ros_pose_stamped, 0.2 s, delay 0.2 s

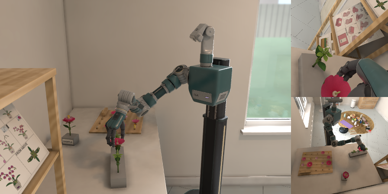R 657 -89 159, 1 0 -100, 97 24 1, 66, tips 15 7 124, 24 88 125, 6 87 125, -10 43 56, -22 42 51. Base. Camera 1376 856 727, -67 -69 -28, -72 69 0
pose: {position: {x: 0.6570, y: -0.0893, z: 0.1588}, orientation: {x: 0.615, y: 0.788, z: 0.004, w: 0.001}}
gripper: {position: 0.0660}
thumb: {thumb_x: 0.0151, thumb_y: 0.0068, thumb_z: 0.1244}
index: {index_x: 0.0240, index_y: 0.0885, index_z: 0.1253}
middle: {middle_x: 0.0058, middle_y: 0.0871, middle_z: 0.1253}
ring: {ring_x: -0.0101, ring_y: 0.0430, ring_z: 0.0558}
little: {little_x: -0.0220, little_y: 0.0417, little_z: 0.0506}
base: {forward: 0.0000, left: 0.0000, turn_left: 0.000}

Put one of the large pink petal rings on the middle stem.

pose: {position: {x: 0.6574, y: -0.0889, z: 0.1568}, orientation: {x: 0.616, y: 0.788, z: 0.004, w: 0.001}}
gripper: {position: 0.0509}
thumb: {thumb_x: 0.0155, thumb_y: 0.0149, thumb_z: 0.1244}
index: {index_x: 0.0220, index_y: 0.0835, index_z: 0.1253}
middle: {middle_x: 0.0060, middle_y: 0.0825, middle_z: 0.1249}
ring: {ring_x: -0.0102, ring_y: 0.0432, ring_z: 0.0557}
little: {little_x: -0.0217, little_y: 0.0417, little_z: 0.0505}
